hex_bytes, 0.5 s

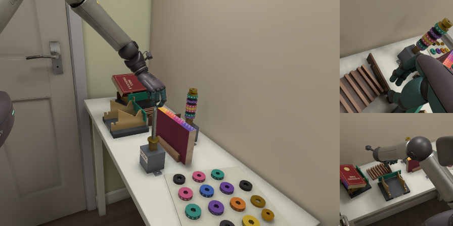R -31 323 818, 5 99 9, 88 -1 -48, 14, tips 15 32 124, 23 61 125, 6 61 125, -10 40 66, -22 39 60. Camera 414, 3 40 91, 100 -8 0

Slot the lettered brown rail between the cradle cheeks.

91C92389278F866C77D93800800800800800800800800800800800800800800800
